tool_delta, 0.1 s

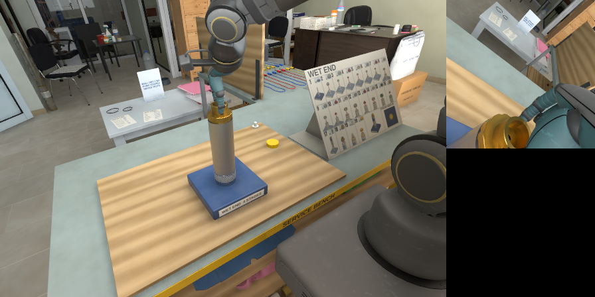R -25 220 505, 1 100 -2, -21 2 98, 18, tips 13 19 104, 12 63 105, 6 38 53. Base. Camera 1273, -4 56 83, 100 7 0

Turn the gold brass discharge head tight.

R500502498498501573485t503516496i503479495m500500500 B500500500
